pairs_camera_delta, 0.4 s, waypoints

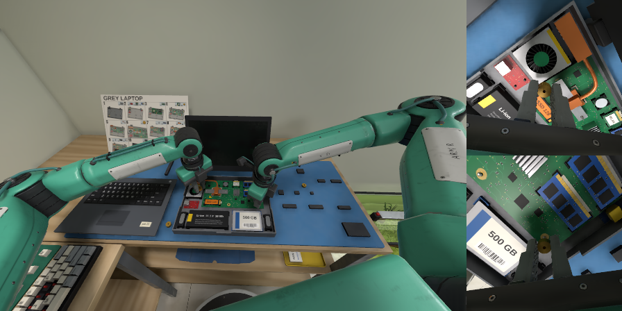R 92 167 563, 0 75 66, 55 -55 63, 17. L -127 119 584, 1 75 66, 73 -46 51, 17. Base. Camera 1341, 0 -75 -66

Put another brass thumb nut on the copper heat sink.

R: position x=+0 y=+0 z=+0 grip=-16 | L: position x=+19 y=+0 z=+18 rotation rx=+0.0 ry=-4.5 rz=-3.9 grip=-16 | base forward=+0 left=+0 turn_left=+0.0
